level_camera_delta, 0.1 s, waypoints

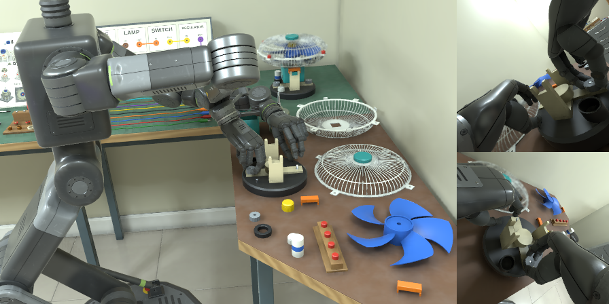R 13 642 1113, 0 100 0, 75 1 -67, 16, tips 15 30 124, 25 61 125, 6 60 125, -10 41 58, -21 40 53. L 132 638 1156, 27 78 -56, -34 62 70, 29, tips 15 -25 124, 24 -69 125, 6 -69 126, -10 -40 66, -21 -39 60. Camera 688, -3 47 88, 100 7 0

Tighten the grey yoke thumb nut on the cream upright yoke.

R500500500500506500486t503524491i497487495m500488495r500501499l500501499 L500508501501501500517t498516501i500501500m500501500r500499498l500500500
